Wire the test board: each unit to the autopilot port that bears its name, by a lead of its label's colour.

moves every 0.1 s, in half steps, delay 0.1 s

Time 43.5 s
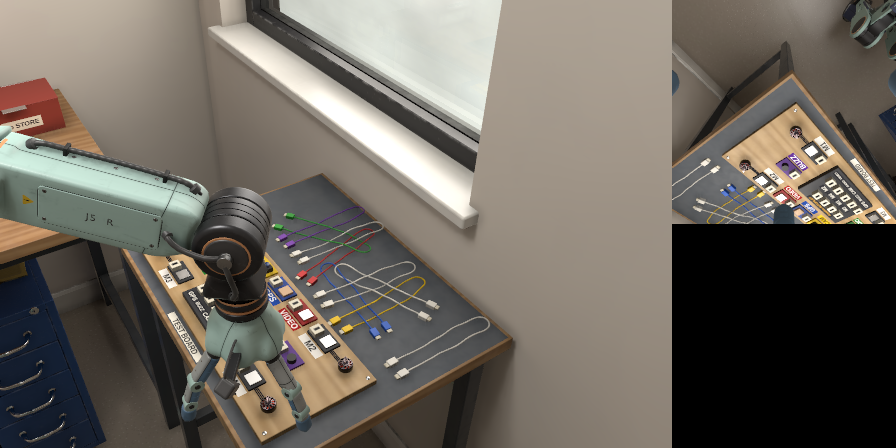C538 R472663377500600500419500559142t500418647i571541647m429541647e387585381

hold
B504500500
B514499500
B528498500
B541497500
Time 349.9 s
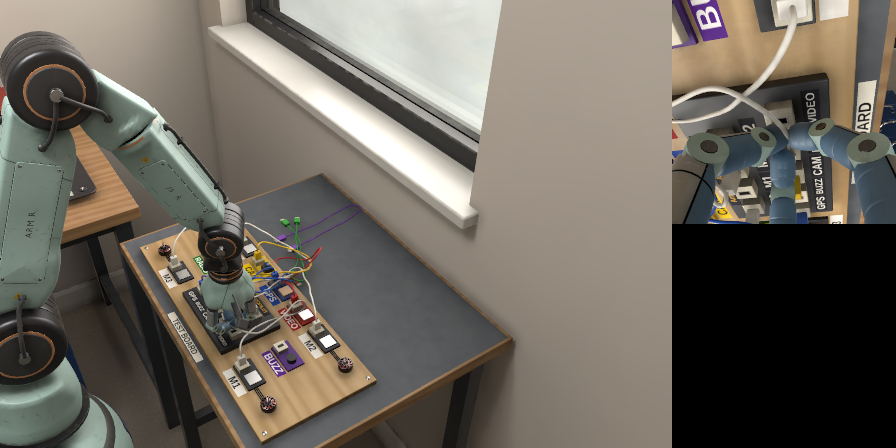C538 R449719458494599513401493511005t500495644i507507644m485508644e410583432

Rm495505502
Rm495506502
R496502500
R493502498
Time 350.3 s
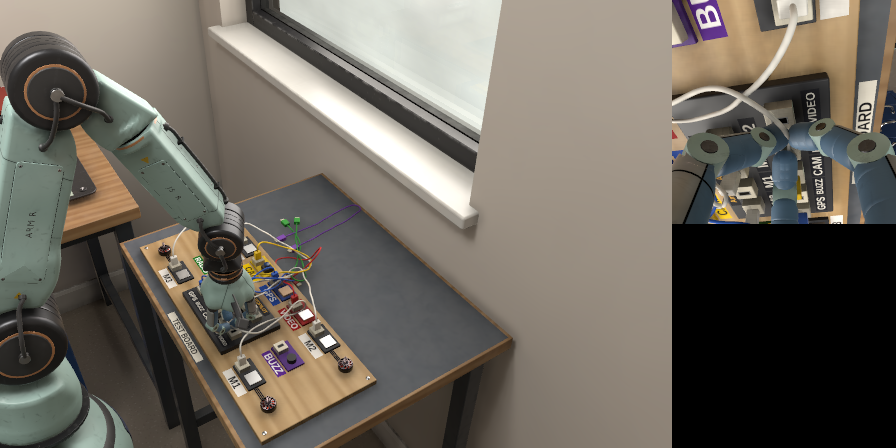C538 R449719458495599513401493511006t500495644i507507644m485510643e410583432

R495502498m494503502
R494502496m495499502
R494504496m497496501
R495504498m499494501
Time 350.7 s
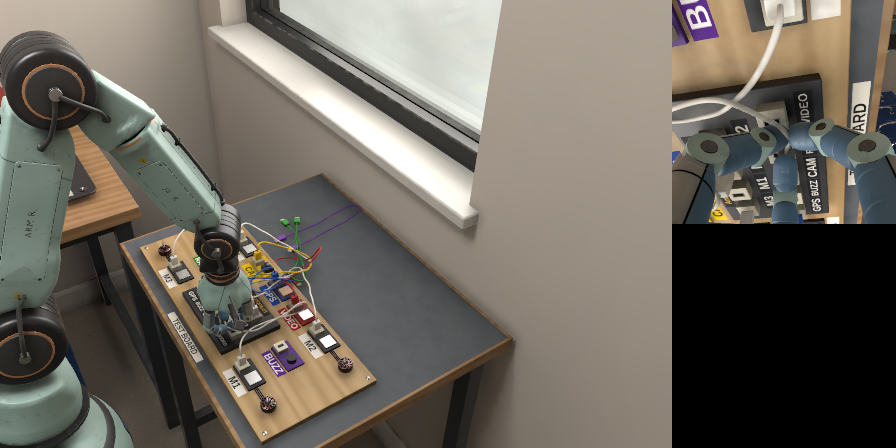C538 R448720458495599513401493511009t500495644i507507644m481511645e409583432

R496504500m501495500
R498504501m502498500
R500504500498502501500m502502501
R500502500m501506502
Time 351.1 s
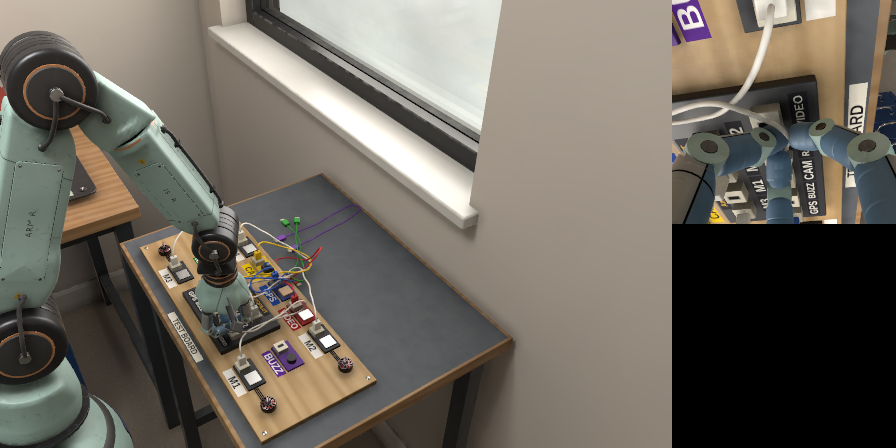C538 R447721458495599513401493512006t500495644i507507644m484506644e410584432

R500500500500500500500m498507502
Rm496508502
Rm496507502
Rm495506502
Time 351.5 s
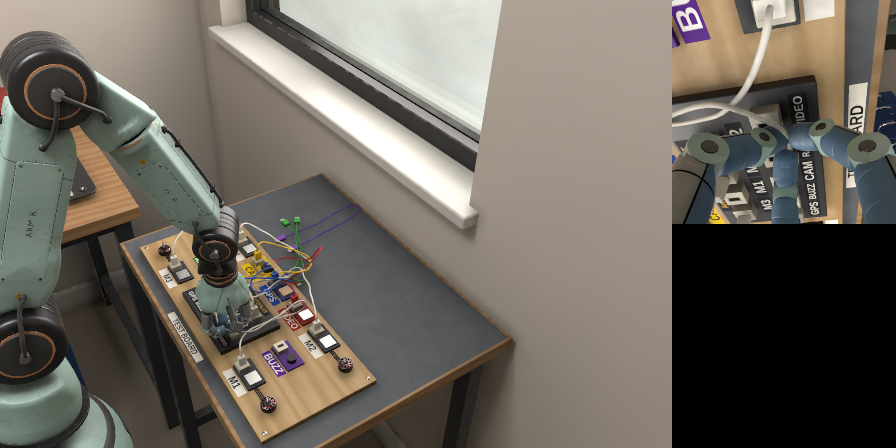C538 R447720458495599513401493512006t500496644i507507644m485510645e410583432

Rm494504502
Rm492502502
R503500501m491500502
R505498502m491499502
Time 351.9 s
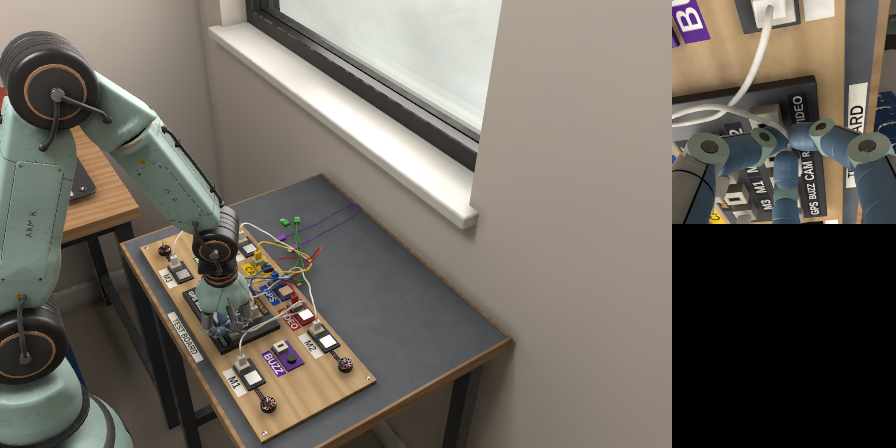C538 R447720458494599513401493512007t500496644i507507644m484511645e410583432

R509500501
R511500502
R511500502m497503502
R511500500m501504501
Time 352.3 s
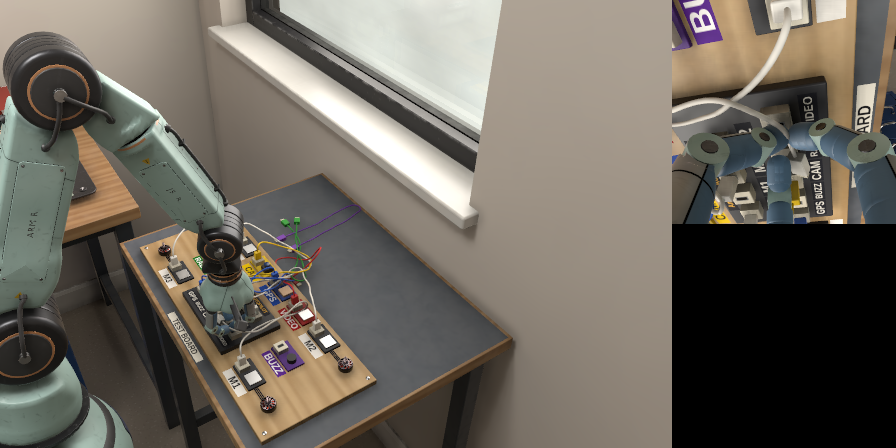C538 R449720458495599513401493512011t500496644i507507644m477509646e411584432

R506500500m503502500
R503500501m503501500
hold
hold
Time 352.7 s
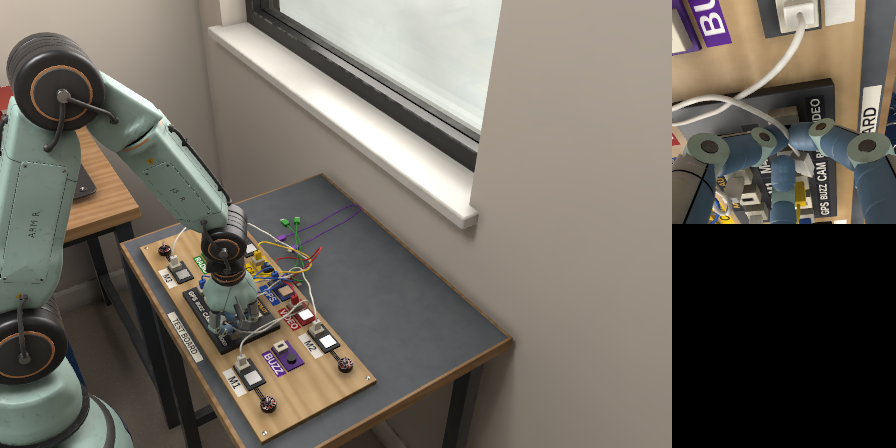C538 R450720458494599513401493512010t500496644i507507644m479512647e411584433

Rm503499500
Rm504499499
Rm504499499
R503498501m501500500
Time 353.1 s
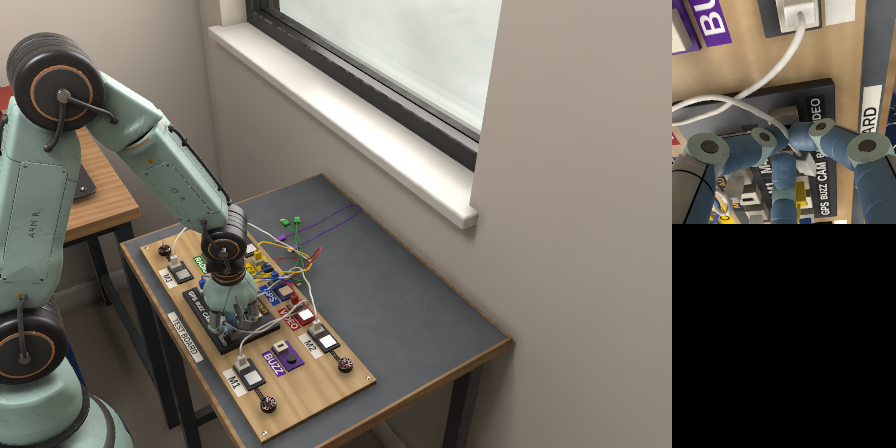C538 R450720458495599513401493512008t500496644i507507644m482511646e411584433

R505496502m499500500
R506496504
R507500506
R508502504m499501500
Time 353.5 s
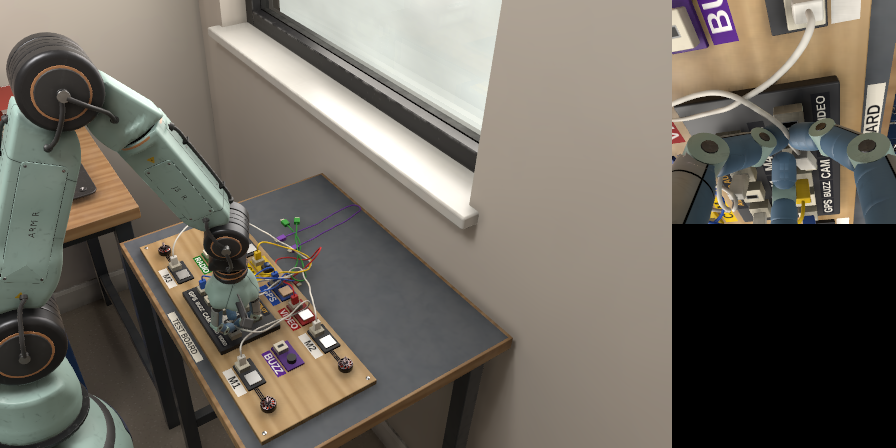C538 R451719459495599513401493512008t500496644i507507644m481511646e411584433

R505504502
hold
R500502500
hold
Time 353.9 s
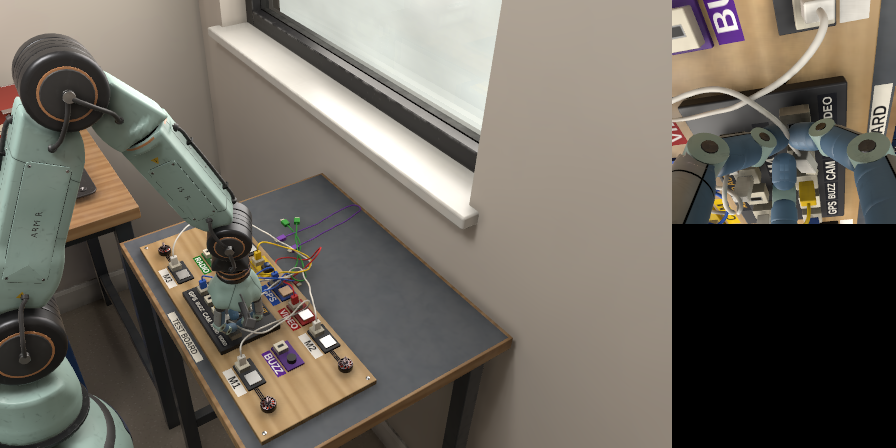C538 R452720459494599513401493512009t500496644i507507644m481511646e413585433

hold
hold
hold
R503500501
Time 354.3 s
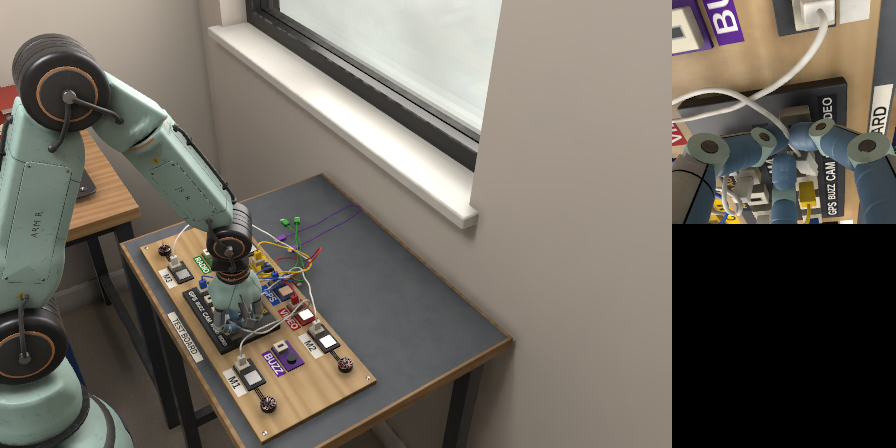C538 R452720459495599513401493512009t500496644i507507644m481511646e413585433

R505500502
R506502504
hold
R501502502
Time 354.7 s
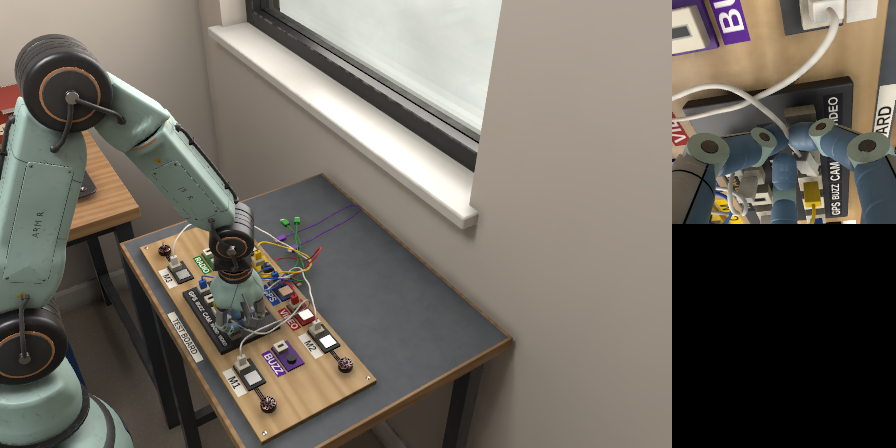C538 R453720460495599513401493512009t500496644i507507644m481512646e413585434

hold
hold
hold
Rt500495501i504499502m496502500
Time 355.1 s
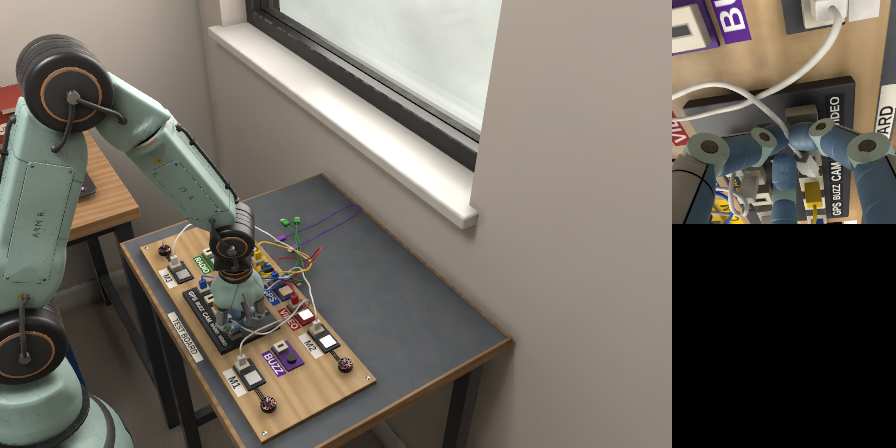C538 R453721460495599513401493512009t500496644i507507644m481512646e414585434

hold
Rt500495501i504500502m497501499
Rt500495501m496502500
Rt500494501m496502500
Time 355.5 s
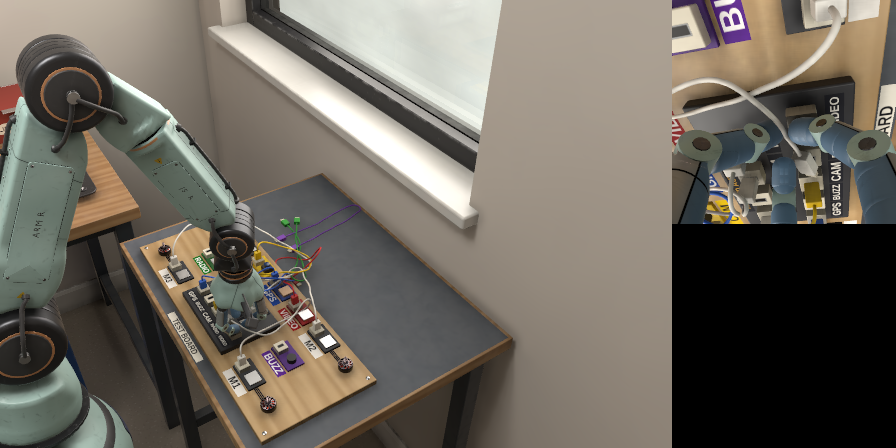C538 R453721460495599513401493512017t500489646i511506646m477513646e414585434

Ri503501502m495503501
Ri504501502
Ri505501502
Ri505502502
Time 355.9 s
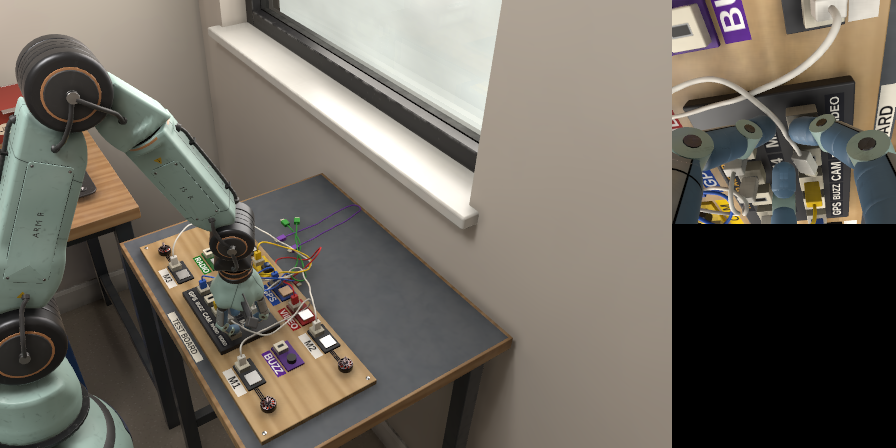C538 R453721460495599513401493512024t500485646i511506646m473516647e413585434

Ri506502502
hold
Ri506502502
Ri505502502
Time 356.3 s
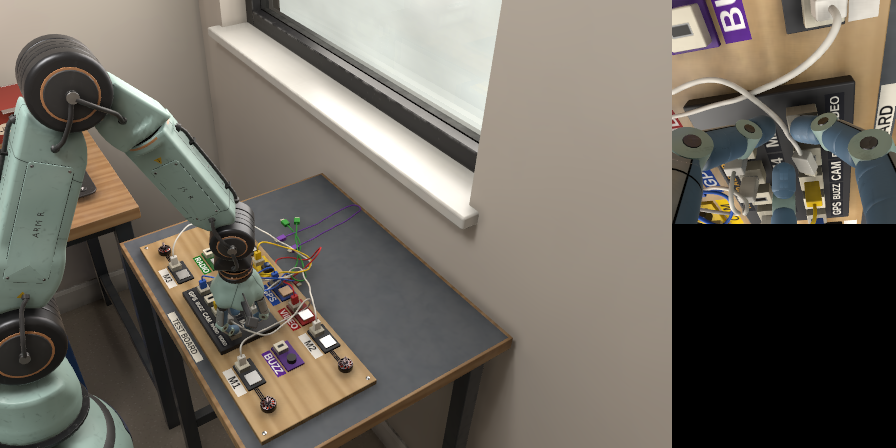C538 R453720460495599513401493512025t500485646i512507647m472516647e413585434

Ri504502502
Ri503502502
R499500498i502501502
R497498497i501501501
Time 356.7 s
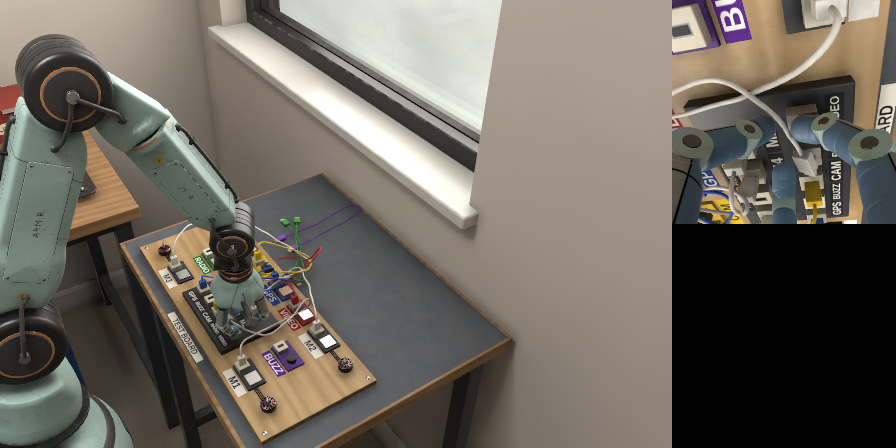C538 R453720460495599513401493512025t500485646i512507647m472516647e413585434

R494496496
R492494496i499500500
Ri499499499
hold
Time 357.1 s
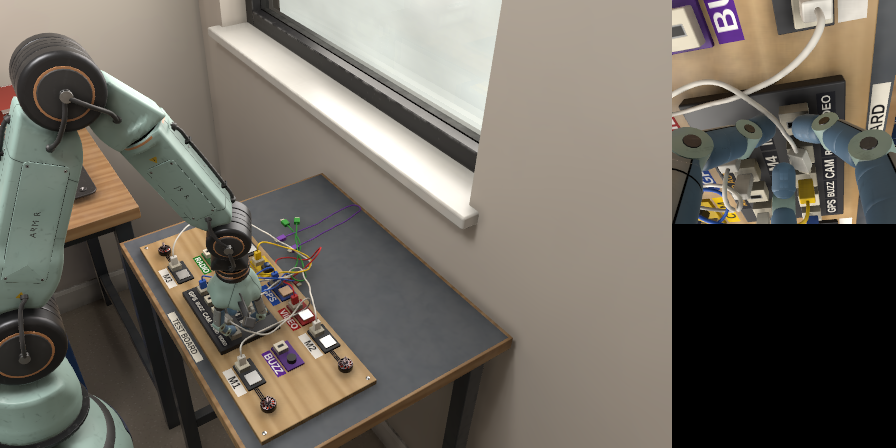C538 R452719459495599513401493512026t500485646i513508648m472516647e412584433

hold
R500492500t500497500i504502500m508495500
R500484500500498500500m510494500
R496486501499492498500m511494500
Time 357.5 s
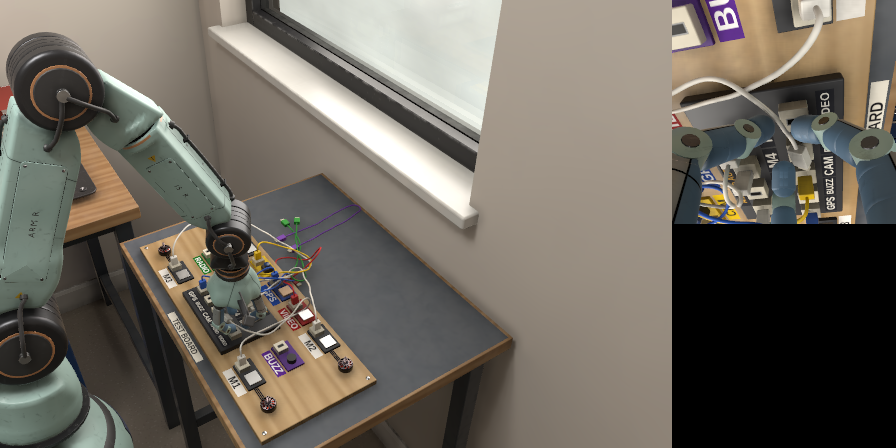C538 R452718459495599513401493512025t500483647i514508647m475514647e411584433

R492492507497484499500
R487496511496478500500
R485496512495476498500
R485498512497476497500
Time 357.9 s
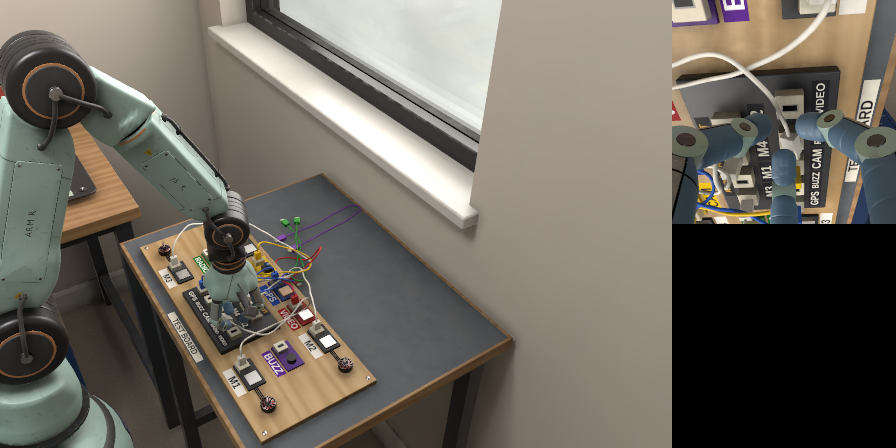C538 R449716461494599509400495496021t500482647i516509647m484509647e408583432

R485500512497476497500
R489500511497480499500
R492500507497486499500
R495500504
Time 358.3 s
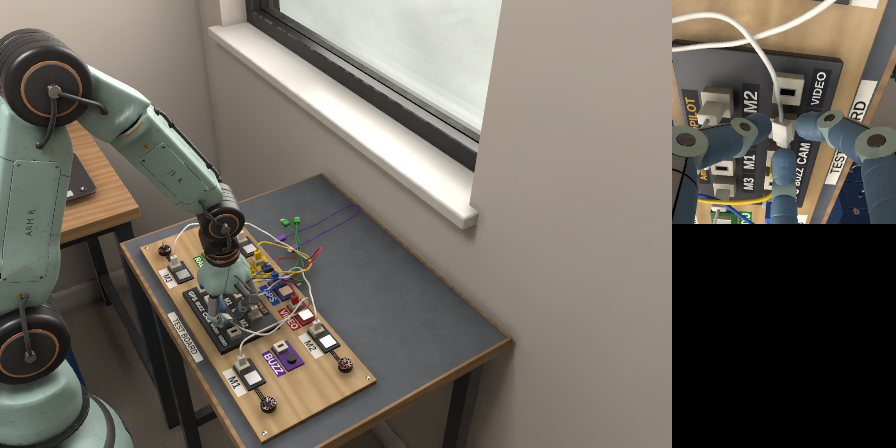C538 R447716463495600506402496483021t500482647i516509647m484509647e407583433

R498500501500498500500
hold
hold
R500502500
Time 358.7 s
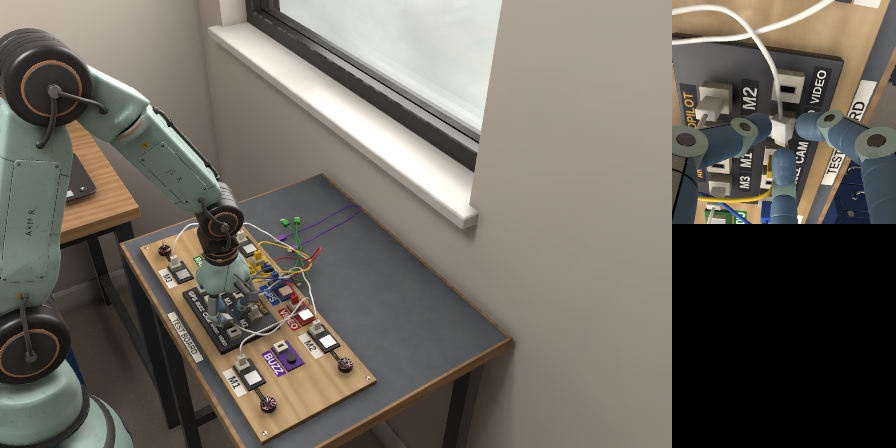C538 R447716463495600506402496481021t500482647i516509647m484509647e407583433

R502506499
R502510499
R500514500
R500514500
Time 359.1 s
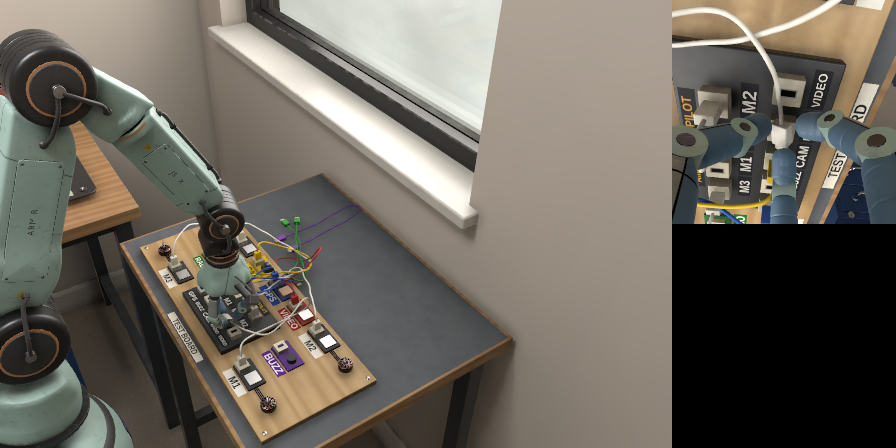C538 R447718463495600506402496481021t500482647i516509647m484509647e408583434

R500510500
R499506503
R495506504m499500500
R495506504
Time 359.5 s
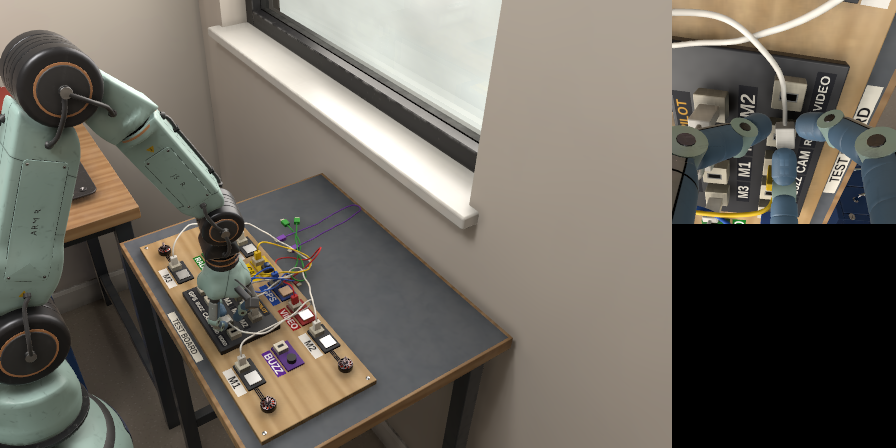C538 R446720464495600506402496481019t500482647i516509647m486508645e410584435

R497506503
R500506500m497502502
R503508497
hold
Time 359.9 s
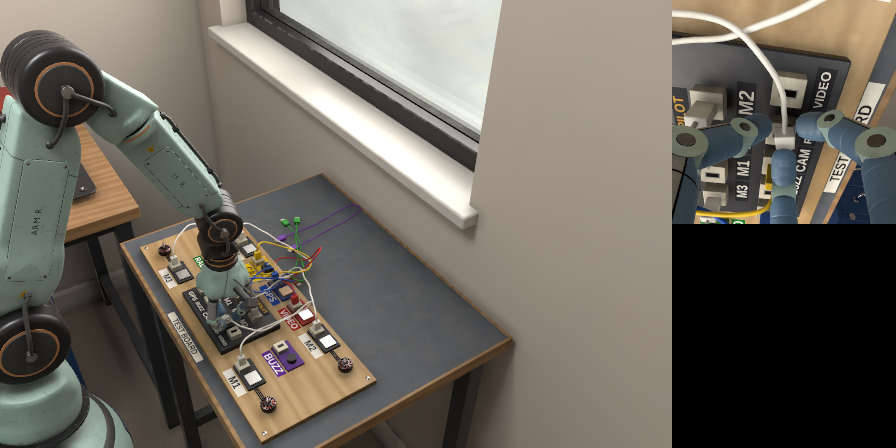C538 R446720464495600506402496481020t500482646i516509647m485509645e410584435

Rm498501503
Rm498501503
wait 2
Rm497502503
Rt500504500i495498500m502499502
R500508500t500505500i495497500m503498501
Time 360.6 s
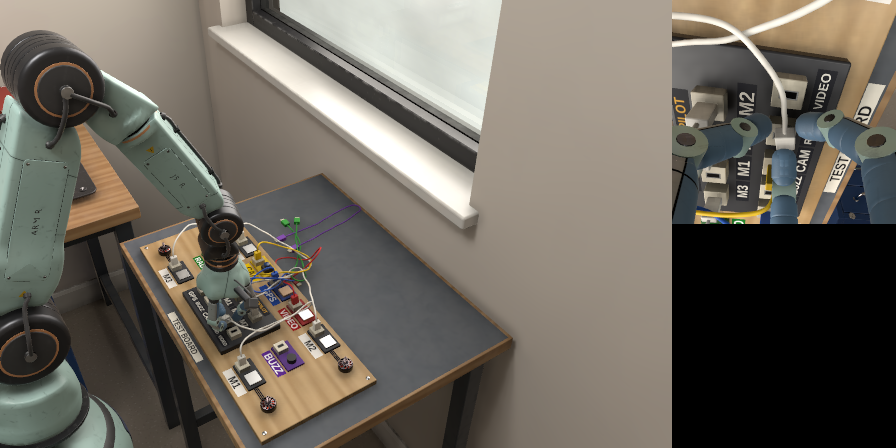C538 R446720464495600507402496481019t500483647i515509647m485509646e410584435

R499506503t500505500i495497500m504498501
Rt500501500i499500499m504498500
Rt500500499m504497500
R502498499m504497500
